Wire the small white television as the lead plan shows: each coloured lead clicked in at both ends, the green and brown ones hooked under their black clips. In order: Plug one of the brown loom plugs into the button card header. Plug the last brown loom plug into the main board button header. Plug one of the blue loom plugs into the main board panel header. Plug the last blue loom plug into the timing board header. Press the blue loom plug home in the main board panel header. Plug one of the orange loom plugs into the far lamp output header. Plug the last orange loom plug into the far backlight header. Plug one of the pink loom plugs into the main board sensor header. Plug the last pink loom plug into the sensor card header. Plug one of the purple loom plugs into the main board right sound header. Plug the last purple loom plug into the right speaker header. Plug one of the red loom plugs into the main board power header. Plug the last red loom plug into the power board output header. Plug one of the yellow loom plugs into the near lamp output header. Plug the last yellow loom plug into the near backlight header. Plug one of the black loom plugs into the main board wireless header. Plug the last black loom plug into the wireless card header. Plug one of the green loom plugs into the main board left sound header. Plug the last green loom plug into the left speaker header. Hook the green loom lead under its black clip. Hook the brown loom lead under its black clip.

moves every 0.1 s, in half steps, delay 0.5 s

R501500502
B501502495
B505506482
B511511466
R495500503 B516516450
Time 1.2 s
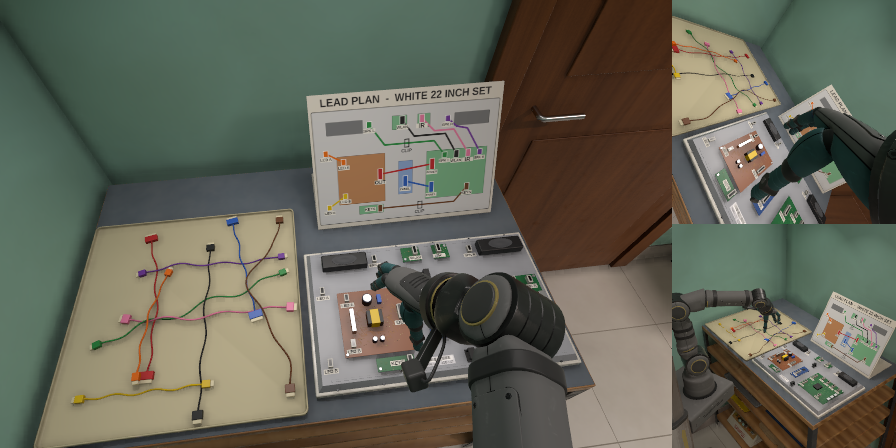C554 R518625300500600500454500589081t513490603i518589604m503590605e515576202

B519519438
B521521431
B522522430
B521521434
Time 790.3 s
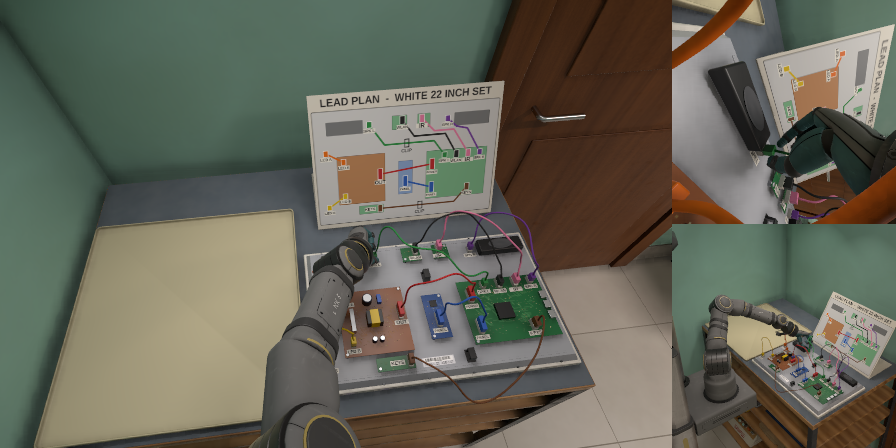C554 R517675355552584513488492599008t512524604i513554605m505537562e490601253

R499414494491500527500
R511406491493500530500
R517406490494500529500
R514432492495500522500
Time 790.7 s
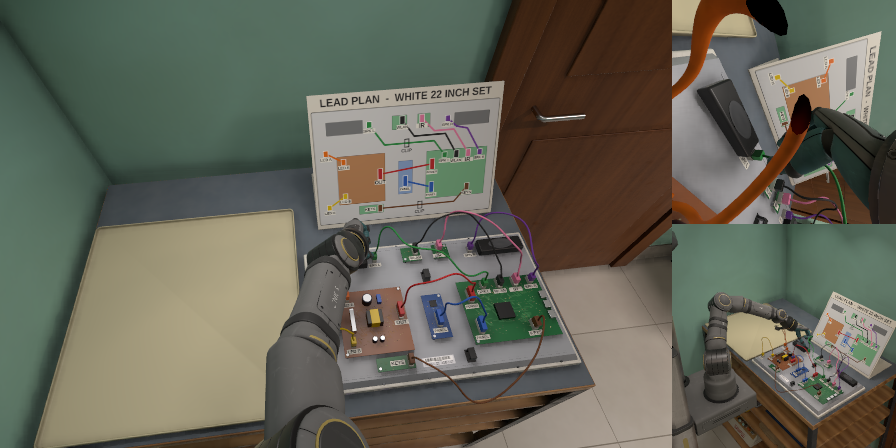C554 R514668354549586510489494599009t512524604i513555605m505537562e493596252

R510462496
R504488500499500506500
hold
hold
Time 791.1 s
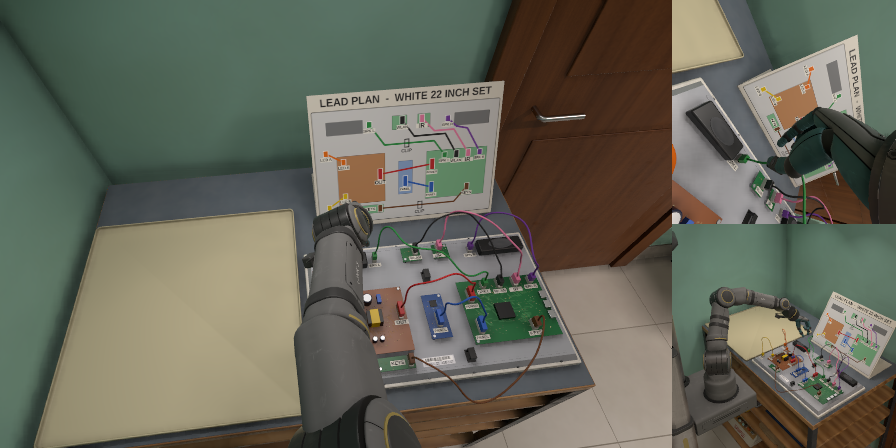C554 R512655353537593505489499599009t512524604i513555605m505537562e503585251

hold
hold
hold
hold
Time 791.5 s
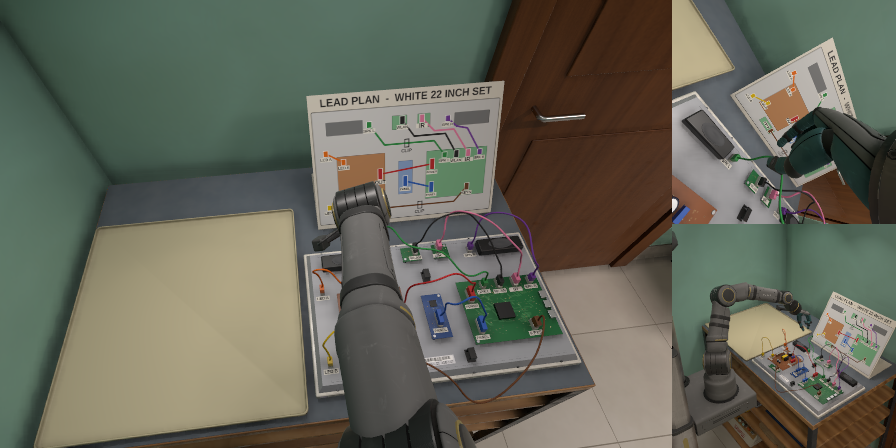C554 R513647352528596503489500599009t512524604i513555605m505537562e510579250

R525496492495508489500e482508494
R548490482491514477500
R568486473487520468500
R575484470485522464500
R579488468485524464500
R577494469486522466500
R564508475490516476500
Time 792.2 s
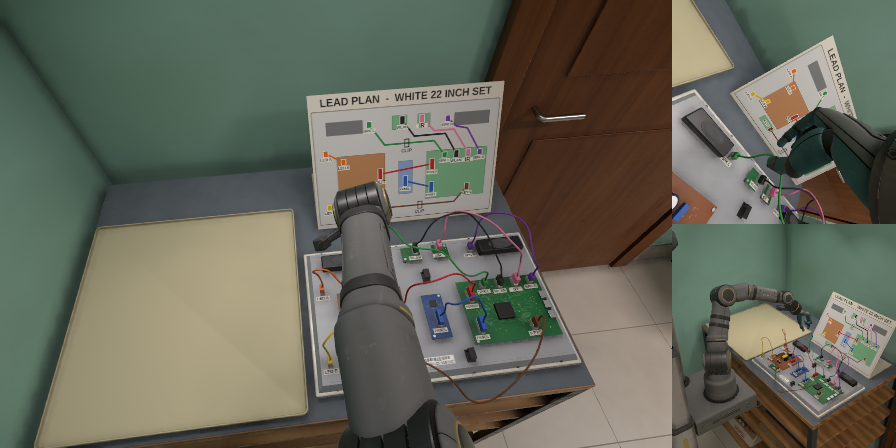C554 R515647351530595501491501600009t512524604i513555605m505537562e510579250

R551520483
R531520490
hold
hold
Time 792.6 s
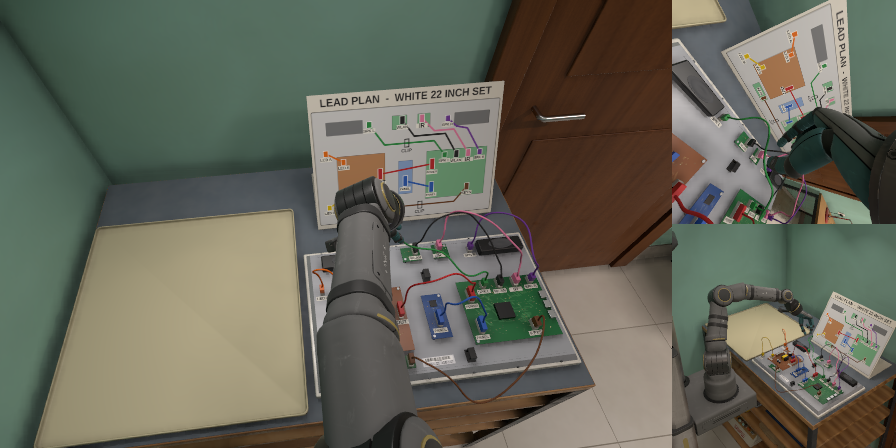C554 R527644346547588489504510599009t512524604i513555605m505537562e505581249

hold
hold
hold
hold
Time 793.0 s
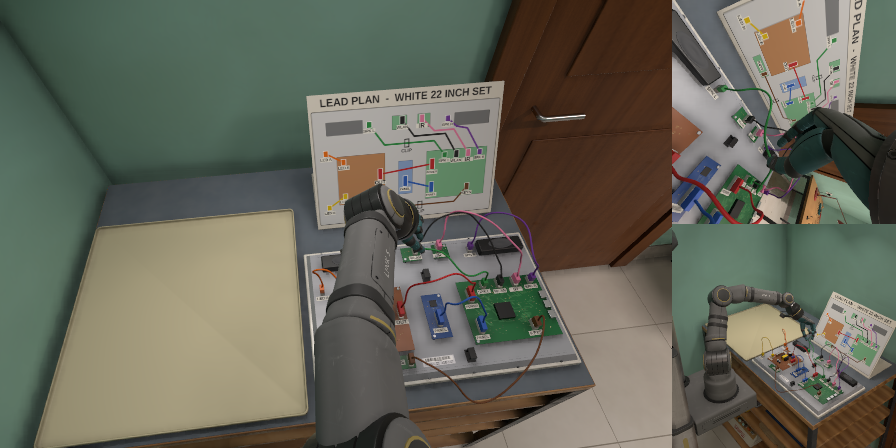C554 R535647343553583484510513599009t512524604i513555605m505537562e503583249

hold
R506508501
R510514501
R513520499
R513520499
R509516499
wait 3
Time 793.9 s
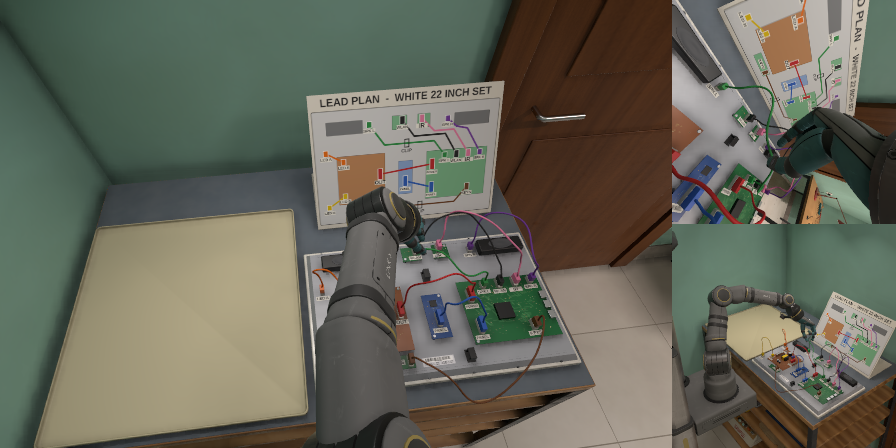C554 R536648342553583483510513599009t512524604i513555605m505537562e503583249

hold
Rt500505500i500496500
hold
Ri500495500
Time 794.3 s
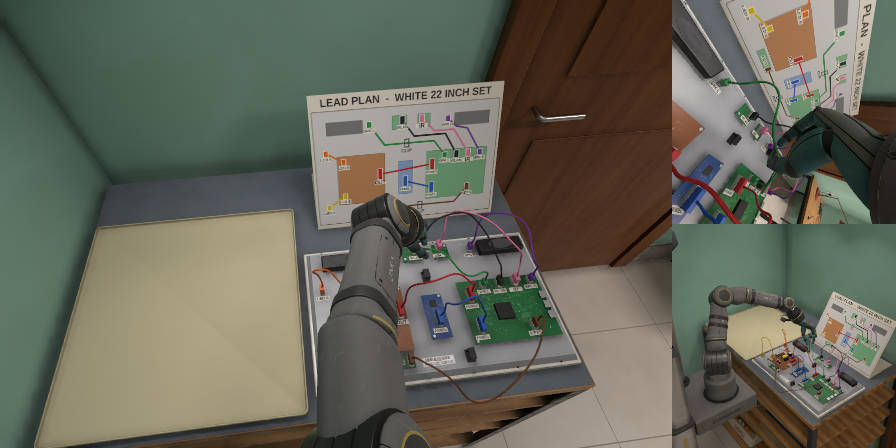C554 R537651342553583484510513599009t512524604i513555605m505537562e503584250

Rt500504500i500495500
Rt500504500i500495500
Rt500504500i501495500
Rt500504500i501495500
Rt500504500i501495499
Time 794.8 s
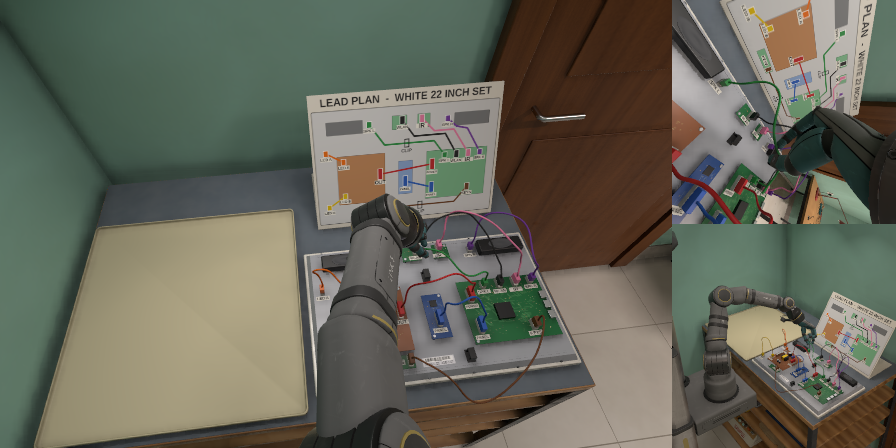C554 R537651342553583484510513599004t513528604i513552605m505537562e503584250

Rt500505500i501494499
Rt500506500i501494498
Rt500506500
Rt500507499i500496499
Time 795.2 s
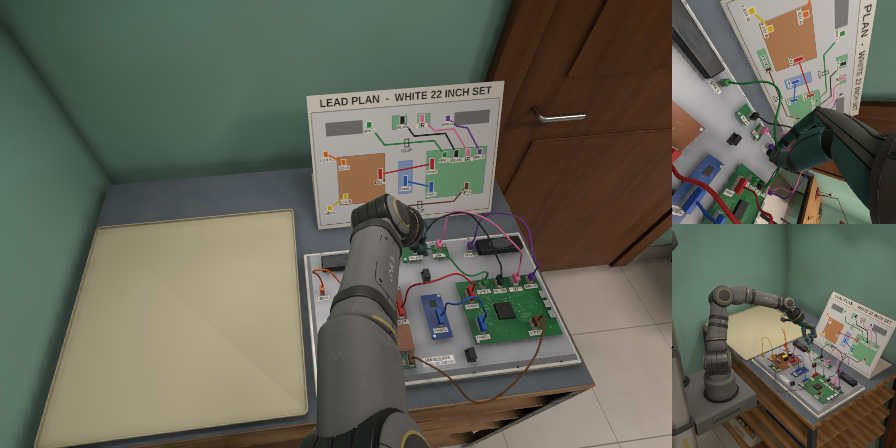C554 R537651342553583484510513599000t513532604i514546606m505537562e503584250

Rt501506497i501494498
Rt501512496i502487496m500500498
Rt502516495i503484494m500500497
Rt501516495
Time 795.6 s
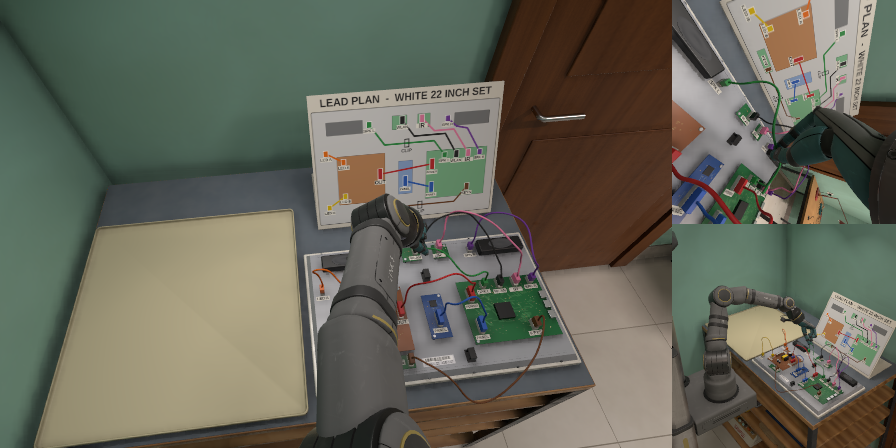C554 R537651342553583484510513599000t513534605i514545606m505537562e503584250

Rm500500497
hold
Rm500500497
hold
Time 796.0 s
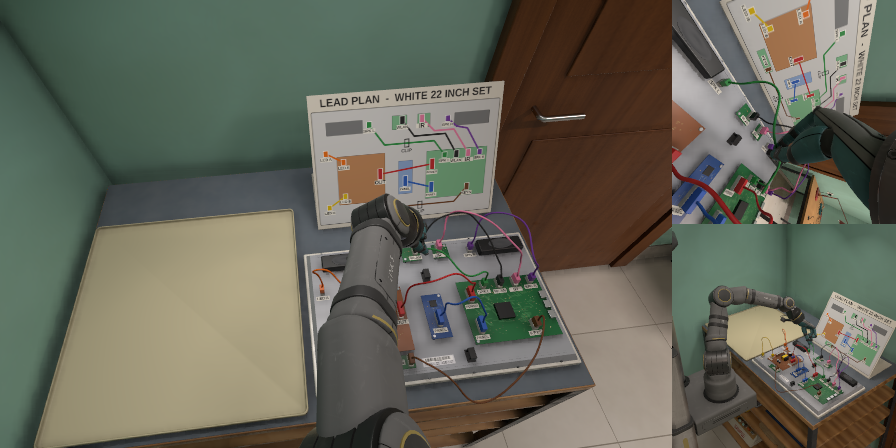C554 R537651342553583484510513599000t513535605i515543606m505537561e503584250

Rm500500498
Rm500500498
Rm500500498
R506502501501498509500m500500498
R508506502502494522500m500501498
R514512503504492537500
R514514503504490545500
R514518503506488548500
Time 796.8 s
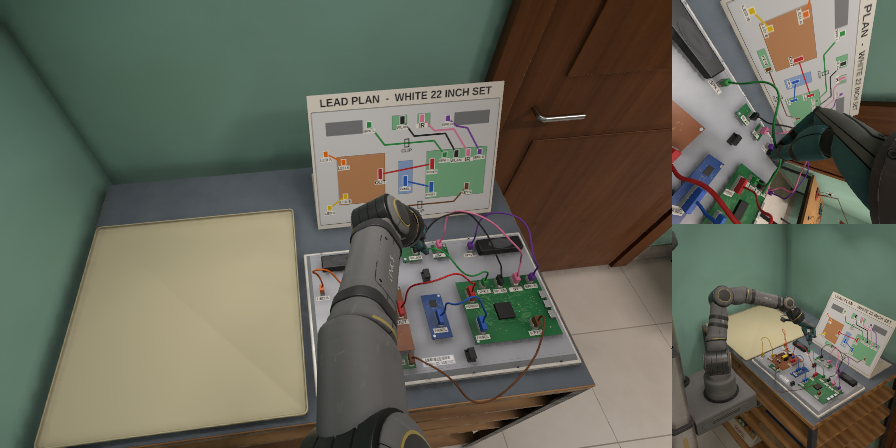C554 R537651342553583484510513599000t512536606i514543605m505537555e503584250

R514524503506488548500
R514530503506488548500
R513538502504490549500
R513542499504490549500
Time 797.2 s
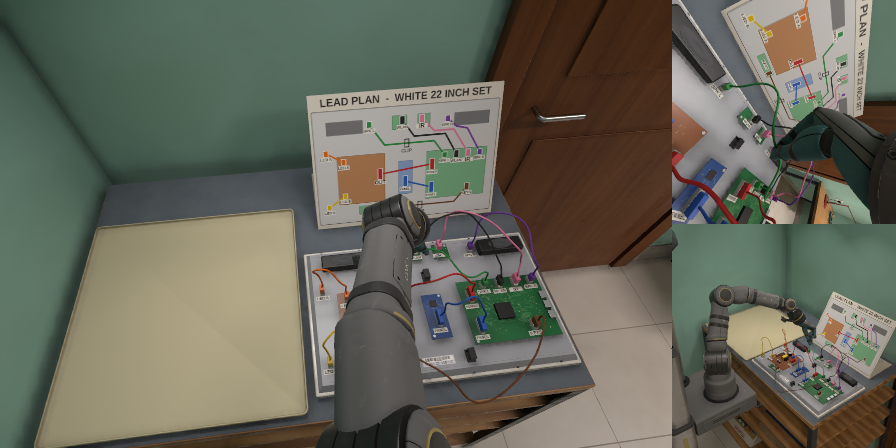C554 R538652342545588485507513599000t512536606i514543605m505538553e508580250

R514546496506490548500
R515552491506488548500
R515558482506488548500e571512532
R514560477506490544500
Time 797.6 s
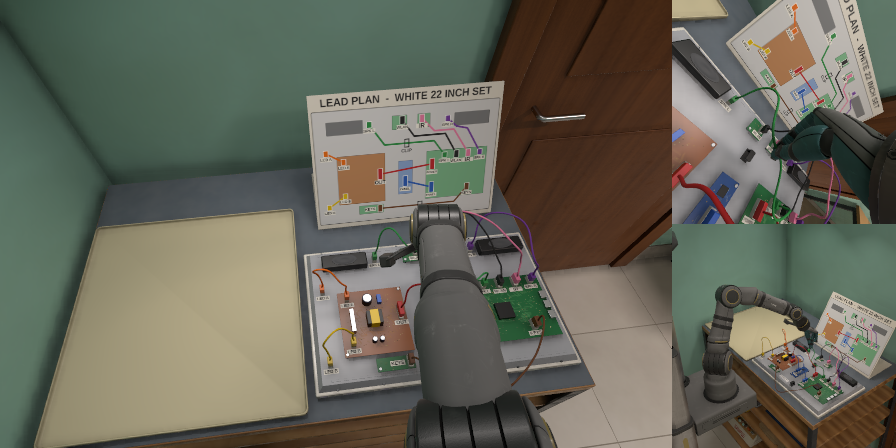C554 R539657343521597491497510599000t512536606i514543605m505538553e522574252

R511558479504494530500
R507554484
R503548486
R502542492
